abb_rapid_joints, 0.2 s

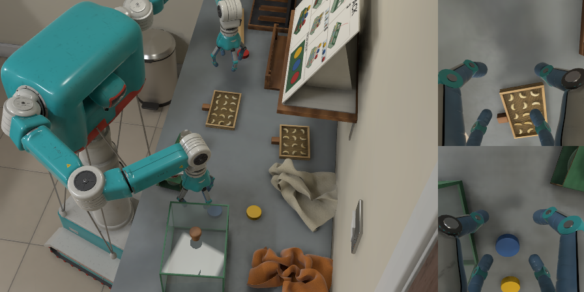R joints 80 35 -62 78 83 -97 -13, 527 -131 70, -1 0 -100, 34 94 0, 71, tips 0 -42 123, 42 0 123, 0 42 123, -43 0 123. L joints 78 103 -74 130 -77 80 97, 330 396 109, 0 -1 -100, 60 80 -1, 75, tips 0 44 123, 45 0 123, 0 -44 123, -44 0 123. Torso joints 399. Base. Camera 1062 -912 1419, -33 56 -76, 86 51 0
T_ROB_R: MoveAbsJ [80.2,35.2,-61.6,78.5,83.3,-97.1,-12.8], vmax, fine, tool0;
T_ROB_R: g_MoveTo 71.3;
T_ROB_R: Set_thumb [0.0,-42.4,123.2];
T_ROB_R: Set_index [42.3,0.0,123.0];
T_ROB_R: Set_middle [0.0,42.3,123.0];
T_ROB_R: Set_ring [-42.6,0.0,123.3];
T_ROB_L: MoveAbsJ [77.5,102.9,-73.7,129.5,-76.7,79.7,96.9], vmax, fine, tool0;
T_ROB_L: g_MoveTo 75.5;
T_ROB_L: Set_thumb [0.0,44.4,122.9];
T_ROB_L: Set_index [44.5,0.0,123.1];
T_ROB_L: Set_middle [0.0,-44.5,123.1];
T_ROB_L: Set_ring [-44.4,0.0,123.5];
Set_torso [399.0];
Set_base [0.0,0.0,0.0];

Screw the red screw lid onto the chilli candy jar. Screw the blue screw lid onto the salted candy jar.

T_ROB_R: MoveAbsJ [81.7,29.5,-62.8,66.3,81.2,-94.7,-19.3], vmax, fine, tool0;
T_ROB_R: g_MoveTo 71.7;
T_ROB_R: Set_thumb [0.0,-43.0,122.8];
T_ROB_R: Set_index [42.2,0.0,122.6];
T_ROB_R: Set_middle [0.0,42.2,122.6];
T_ROB_R: Set_ring [-42.8,0.0,122.5];
T_ROB_L: MoveAbsJ [72.7,109.8,-75.7,125.9,-77.5,75.8,95.7], vmax, fine, tool0;
T_ROB_L: g_MoveTo 76.0;
T_ROB_L: Set_thumb [0.0,44.6,122.9];
T_ROB_L: Set_index [44.1,0.0,123.0];
T_ROB_L: Set_middle [0.0,-45.3,122.8];
T_ROB_L: Set_ring [-44.5,0.0,123.4];
